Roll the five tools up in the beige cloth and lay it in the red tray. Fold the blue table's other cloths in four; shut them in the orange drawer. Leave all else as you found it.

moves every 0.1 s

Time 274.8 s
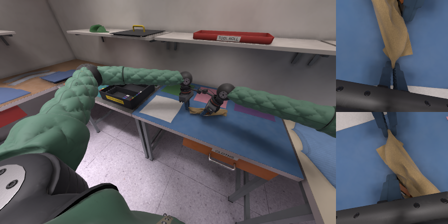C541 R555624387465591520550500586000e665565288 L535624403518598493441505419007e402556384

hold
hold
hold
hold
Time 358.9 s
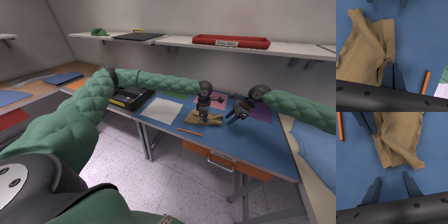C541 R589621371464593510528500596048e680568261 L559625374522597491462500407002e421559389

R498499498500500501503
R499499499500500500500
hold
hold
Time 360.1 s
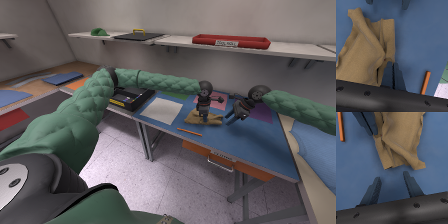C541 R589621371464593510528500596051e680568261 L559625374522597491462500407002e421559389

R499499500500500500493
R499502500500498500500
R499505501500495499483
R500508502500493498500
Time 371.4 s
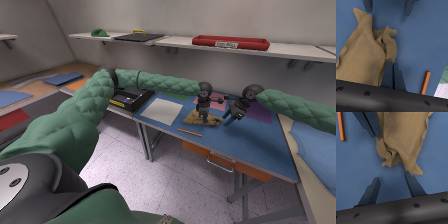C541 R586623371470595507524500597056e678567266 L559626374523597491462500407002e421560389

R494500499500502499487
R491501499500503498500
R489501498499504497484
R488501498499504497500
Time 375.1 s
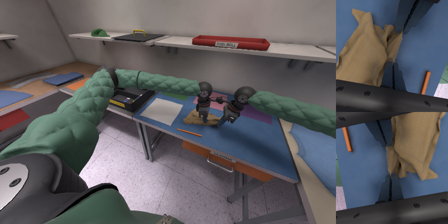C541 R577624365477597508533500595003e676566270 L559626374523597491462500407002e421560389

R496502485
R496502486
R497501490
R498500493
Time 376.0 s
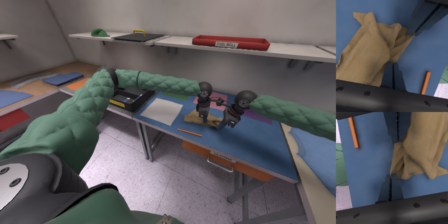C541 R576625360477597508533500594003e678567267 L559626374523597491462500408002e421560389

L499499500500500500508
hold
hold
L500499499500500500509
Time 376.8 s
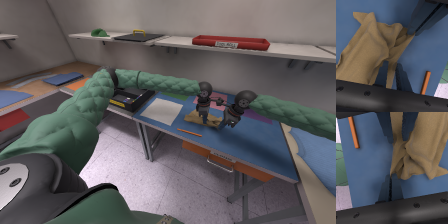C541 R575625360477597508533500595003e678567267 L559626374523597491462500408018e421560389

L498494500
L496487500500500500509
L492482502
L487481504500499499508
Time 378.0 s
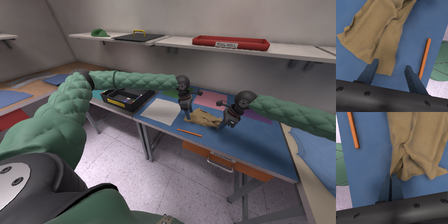C541 R576626360477597508533500595003e678568267 L534620382531594488465500406067e393561380

L473500508499498497500
L476500507499499497503
L481499505
L486499504499500499500
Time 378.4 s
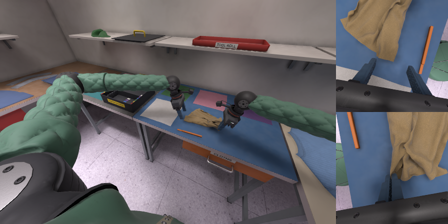C541 R576626360477597508533500595003e678568267 L525621385535593488467500406070e382562375

L494499501
L498499500
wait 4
L501498498
hold
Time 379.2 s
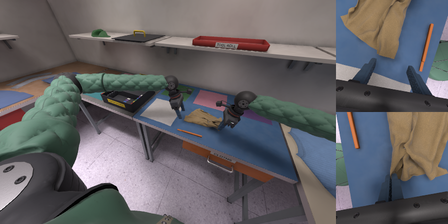C541 R576626360477597508533500595003e678568267 L524621386535593487467500406070e380562374

hold
L501498499
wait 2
L502500501502501503493
L505503504503502506480
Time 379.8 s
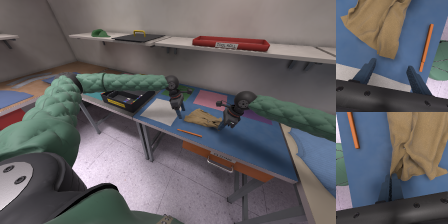C541 R576626360477597508533500595003e678568267 L524621386534593488466500406070e381562374

L509505506504504509500
L511507507505505512480
L511508508506505513500
L511508508506505513493
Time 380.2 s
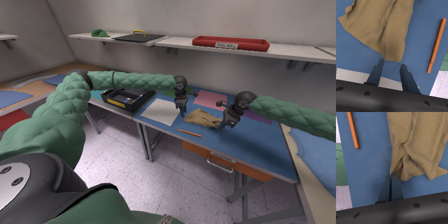C541 R576626360477597508533500595003e678568267 L528624389518598492460500408038e393560380

L509509506505504511500
L507510503504503507500
L505513502502502504500
L503512500501501502497e512505504
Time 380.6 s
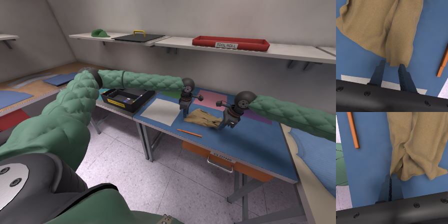C541 R576626360477597508533500595003e678568267 L531629392507600497456500410031e402560384

L503510499500500500500e509504503
L502506500
hold
L500499499
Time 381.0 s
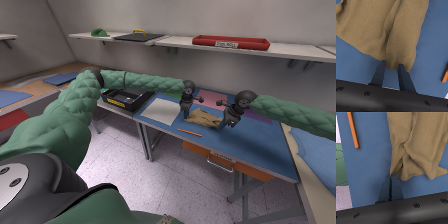C541 R576625360477597508533500595003e678567267 L532632392506600497456500410028e404560385

hold
hold
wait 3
L499499500
hold
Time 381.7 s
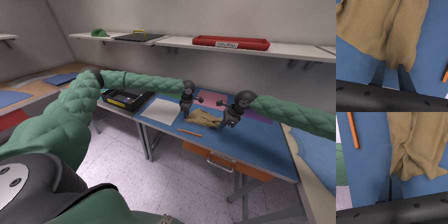C541 R576625360477597508533500595003e678567267 L532632392507600497456500410028e403560384

hold
hold
L500499499500500500493
hold
hold
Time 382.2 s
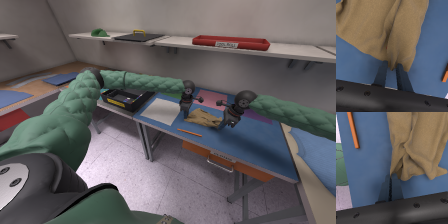C541 R576625360477597508533500595003e678567267 L532632392507600496456500410021e403560384

hold
L500499499500500500495
hold
hold
hold
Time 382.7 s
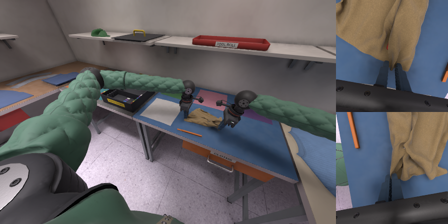C541 R576625360477597508533500595003e678567267 L532632392507600496456500410016e403560384

L500499499501500500494
hold
hold
hold
L500499499500500500497
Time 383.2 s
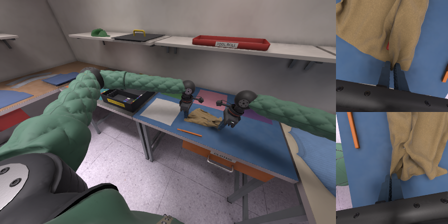C541 R576625360477597508533500595003e678567267 L532632392507600497456500410010e403560384

hold
L500499499500500500504
hold
L500499500500500500495
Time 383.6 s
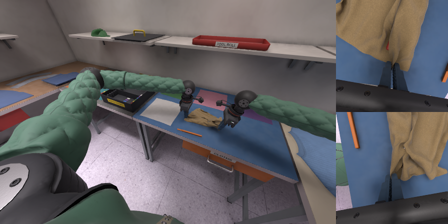C541 R576625360477597508533500595003e678567267 L532632392507600497456500410006e403560384

hold
hold
hold
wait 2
L500494497
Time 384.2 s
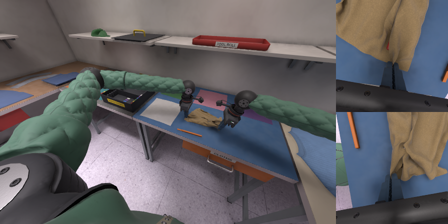C541 R576625360477597508533500595003e678567267 L532632392507600497456500410002e403560384

L500489495
L501483493
L501480492
L500479490
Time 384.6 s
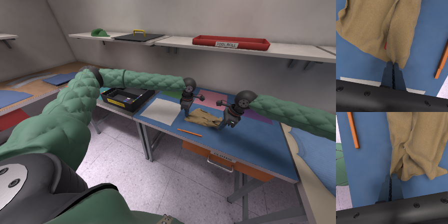C541 R576625360477597508533500595003e678567267 L532627390507600497456500410002e403558384

L499481488
L498486485
L497490482
L496493480
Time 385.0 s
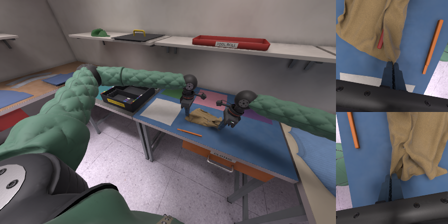C541 R576625360477597508533500595003e678567267 L531621384507600497456500410002e402556384

L496495478e501498500
L496498478
L495501479
L495506481
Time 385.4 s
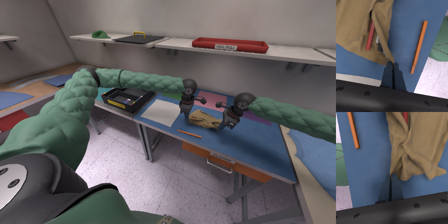C541 R576628360477597508533500595003e678569267 L530623375507600497456500410002e401558384

L496505484
L497504488
L498503491
L499501495
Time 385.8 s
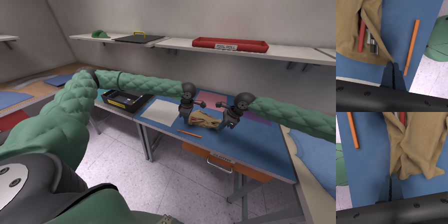C541 R576628360477597508533500595003e678568267 L528625370507600497456500410002e400559383

hold
hold
hold
hold
L500500498503500499500
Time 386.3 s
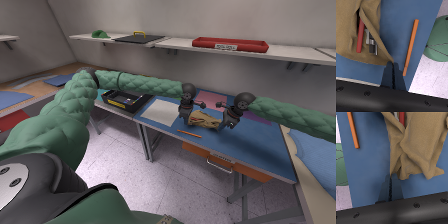C541 R576628360477597508533500595003e678568267 L528626370507600497456500410002e400559383

L499502497505500497500
L499504496508500496500
L499506497510500495500
L499506496512500495500
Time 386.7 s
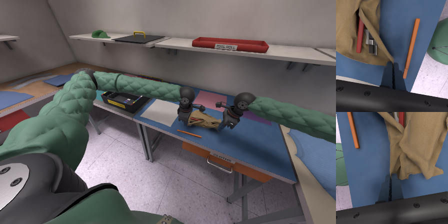C541 R576628360477597508533500595003e678568267 L528628369512599508456512411002e398560382

L499506496512500494500
L499506496512500494500
L498506496511500495500
L499505496510500495500
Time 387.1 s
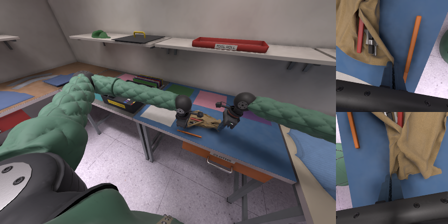C541 R576628360477597508533500595003e678569267 L528631368519595524458530415002e395563381

L499504497509500495500
L499503497507500496500
L499502497505500498500
L500501498503500499500
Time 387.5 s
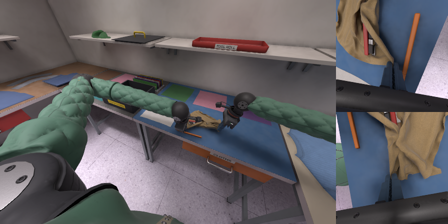C541 R576628360477597508533500595003e678569267 L527633367524591534460541418002e393566380

hold
L500498499
Le503497501
L500498499
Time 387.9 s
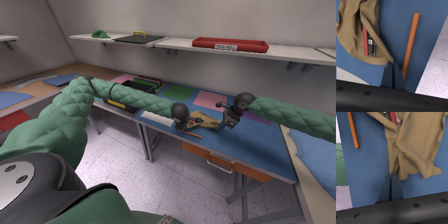C541 R576628360477597508533500595003e678569267 L527633367525590535460542419002e394566380

hold
hold
hold
L501498500500500500510
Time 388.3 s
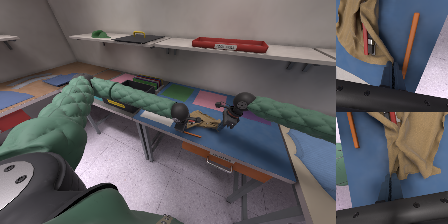C541 R576628360477597508533500595003e678569267 L527633367525591535460542419002e394566380

L501498501500500500512
L501497502
L501496501
L500492499
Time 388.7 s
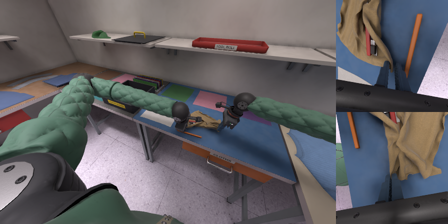C541 R576628360477597508533500595003e678569267 L528632368525591534460542419014e394565380

L499488497501500500506
L498482497
L499480499499500501500
L504485505495502502500
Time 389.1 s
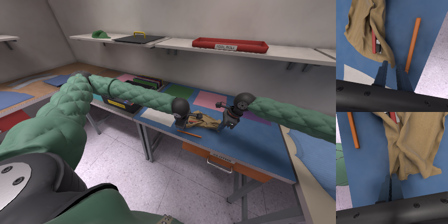C541 R576628360477597508533500595003e678569267 L527626367524591534459541418020e393562381

L509493511491505504505
L512497516490506504500
L513498517490506504503
L513498517489506504500
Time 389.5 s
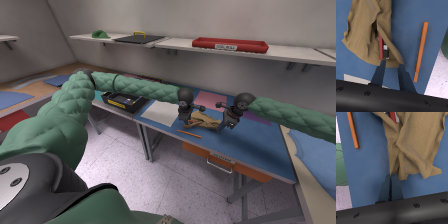C541 R576628360477597508533500595003e678569267 L532625374521596518450526417028e396560382

L513498517489506505503
L513498517490505504500
L512498516490505504500e520498507
L511498516490505504500e521498507
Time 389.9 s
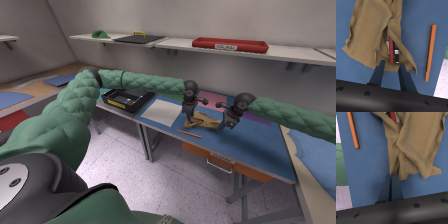C541 R576628360477597508533500595003e678569267 L538625382515599501443509419031e403559384

L510498514491505504503
L508499511494504503500
L506498507496503502500
L502498503
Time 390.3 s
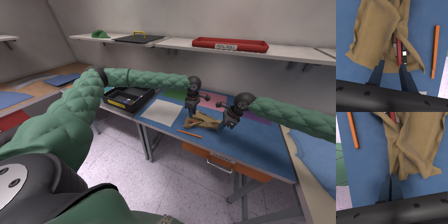C541 R576628360477597508533500595003e678568267 L541624386511599491438500421034e409558386

hold
hold
hold
L501500497500497499497
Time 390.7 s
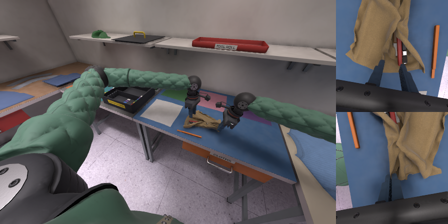C541 R576628360477597508533500595003e678568267 L541624386511599492438500421034e409558386

L502501494499493499491
L503502491499490499500
L503503489499488498494
L504504488499486498500
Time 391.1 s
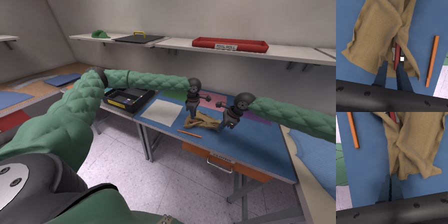C541 R576628360477597508533500595003e678568267 L542626383515599492451500413020e408560386

L504504489499486498497
L504505491499489498500e503505501
L503507493499493498500
L502507495500497499500
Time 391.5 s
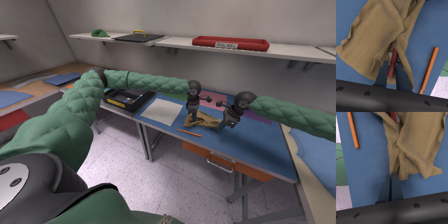C541 R576626360477597508533500595003e678568267 L544627379518598493464500407017e408560386

L501507497500499500500
L501506498
L501504499
hold
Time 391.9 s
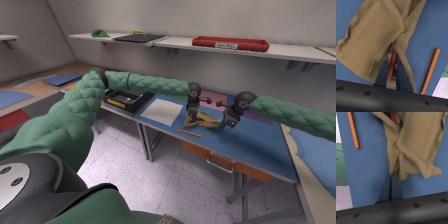C541 R576626360477597508533500595003e678568267 L544629379518598493464500407018e409561386

L500503499
hold
hold
hold
hold
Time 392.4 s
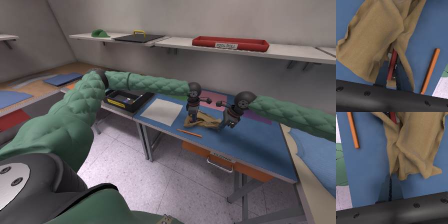C541 R576626360477597508533500595003e678568267 L544629379518598493464499407018e409561386

hold
hold
hold
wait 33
L500502498501500500492
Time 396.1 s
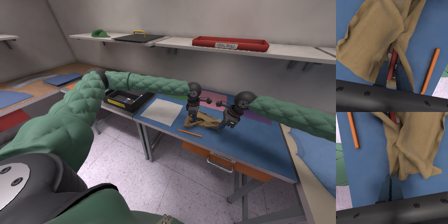C541 R576626360477597508533500595003e678568267 L544629379518598493464499407018e409561386

L500502498501500500483
L500502498
hold
hold
hold
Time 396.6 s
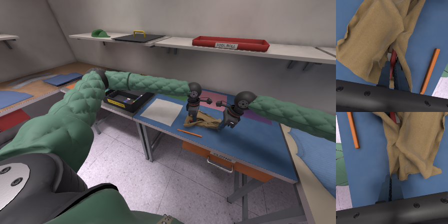C541 R576626360477597508533500595003e678568267 L544629379517598493464500407010e409561386

L498501499
L496501500
L493501502
L492500502
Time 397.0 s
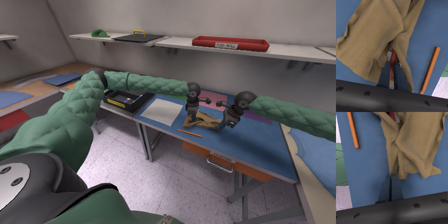C541 R576626360477597508533500595003e678568267 L542629379518598493464500407010e407561386

L491499503
L491499503500500500500
L491498503
L490498503
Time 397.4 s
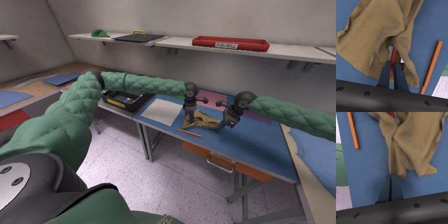C541 R575626360476597508533500595003e678568267 L539629380518598493464500407010e404562384

L489498503
L489498504
L489499505
L490499504
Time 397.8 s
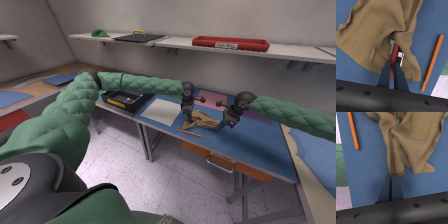C541 R575626360476597508533500595003e678568267 L536629382519598493464500407010e400562383

L492499502
L493498502
hold
hold
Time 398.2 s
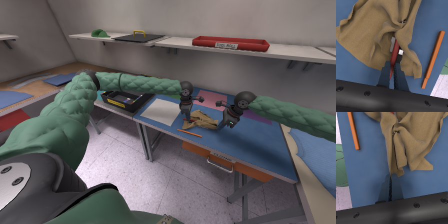C541 R575626360476597508533500595003e678568267 L534629382518598493464500407010e398562383

hold
hold
hold
hold
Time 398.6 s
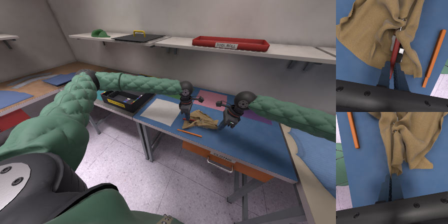C541 R576626360477597508533500595003e678568267 L534629383518598493464500407010e398561383

hold
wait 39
L498499500
L496499501
L495498501
